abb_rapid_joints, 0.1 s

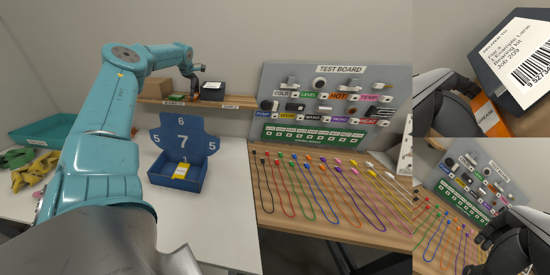R joints 67 40 -35 124 54 -80 28, 524 -126 1089, 29 19 -94, 79 51 35, 36, tips 15 22 124, 21 72 125, 5 72 126. L joints -25 122 17 48 110 -56 21, 518 704 1121, 1 1 -100, -71 -70 -2, 96, tips 15 12 123, 21 -105 124, 4 -106 125. Torso joints 268. Base. Head 54 34. Camera 136 72 1342, 49 67 -56, 81 -59 0
T_ROB_R: MoveAbsJ [67.2,40.0,-35.0,123.9,54.4,-80.4,28.2], vmax, fine, tool0;
T_ROB_R: g_MoveTo 35.9;
T_ROB_R: Set_thumb [14.7,21.5,124.4];
T_ROB_R: Set_index [21.4,72.4,125.2];
T_ROB_R: Set_middle [4.5,72.4,125.7];
T_ROB_L: MoveAbsJ [-25.3,121.8,17.0,48.3,110.1,-56.3,21.5], vmax, fine, tool0;
T_ROB_L: g_MoveTo 96.0;
T_ROB_L: Set_thumb [14.9,12.2,123.0];
T_ROB_L: Set_index [21.3,-105.4,124.3];
T_ROB_L: Set_middle [4.0,-105.8,125.3];
Set_torso [268.1];
Set_base [0.0,0.0,0.0];
Set_head [54.0,34.0];

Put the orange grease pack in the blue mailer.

T_ROB_R: g_MoveTo 35.8;
T_ROB_R: Set_thumb [14.9,21.4,124.4];
T_ROB_R: Set_middle [4.6,72.5,125.7];
T_ROB_L: MoveAbsJ [-25.0,121.4,16.7,49.4,109.5,-55.7,22.2], vmax, fine, tool0;
T_ROB_L: g_MoveTo 93.2;
T_ROB_L: Set_thumb [14.9,7.7,123.9];
T_ROB_L: Set_index [21.3,-99.4,125.3];
T_ROB_L: Set_middle [4.0,-101.0,125.3];
Set_base [-0.1,0.0,0.0];
